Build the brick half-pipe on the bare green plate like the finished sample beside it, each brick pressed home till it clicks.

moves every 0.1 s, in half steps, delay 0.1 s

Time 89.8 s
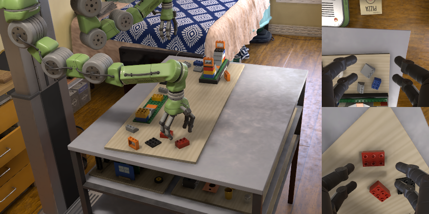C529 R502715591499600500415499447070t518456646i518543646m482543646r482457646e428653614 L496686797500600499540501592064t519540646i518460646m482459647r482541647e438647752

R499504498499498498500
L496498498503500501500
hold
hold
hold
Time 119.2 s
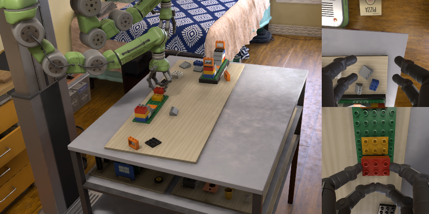C529 R484717694500600500406500534040t519473646i518529647m482504640r482495639e415666661 L495685797500600500539500592064t519540646i518460646m482459647r482541647e437648752

R496514498
R496508498
R496506498
R496502498
R494500499
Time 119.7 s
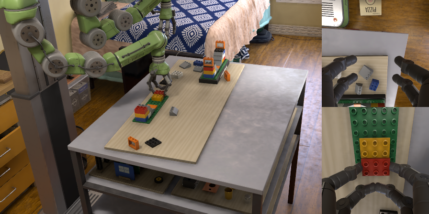C529 R484720694500600500406500534040t519473646i518529647m482504640r482495639e414667661 L495685797500600500539500592064t519540646i518460646m482459647r482541647e437648752

R496500498
R499502498i501447469
R499504498
R497506499
R496512498
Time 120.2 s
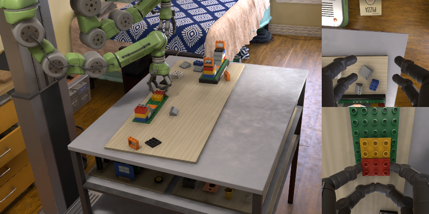C529 R484720694500600500406500534040t519473646i518529646m482504640r482495639e414667661 L495685797500600500539500592064t519540646i518460646m482459647r482541647e437648752

R494518499
R493522497
R493524497501500502500
R492530495
R491534496
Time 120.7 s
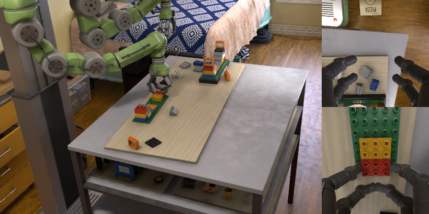C529 R484721694500600500406500534040t519473646i518530646m482504640r482495639e415668661 L495685797500600500539500592064t519540646i518460646m482459647r482541647e438648752

R491534496
R491534496502500503500
Ri500447472
hold
R491532496t499530488i500457482m500480488r500520488 Lt500503501i500497501m500498500r500503500
